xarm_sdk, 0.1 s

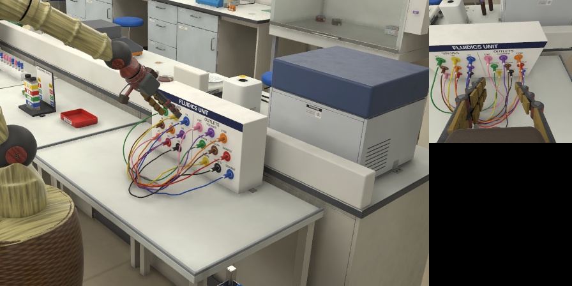R 516 -81 295, 68 -1 -74, 0 -100 1, 62. Base. Camera -499 -1369 889, 63 67 -39, 74 -67 4
arm.set_servo_cartesian([516.0, -81.1, 295.4, 179.1, -42.7, 0.4])
arm.set_gripper_position(401)
base.move(0.0, 0.0, 0.0)

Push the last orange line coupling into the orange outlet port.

arm.set_servo_cartesian([484.4, -64.1, 311.5, 178.9, -46.7, 0.5])
arm.set_gripper_position(452)
base.move(-0.1, 0.2, 0.0)
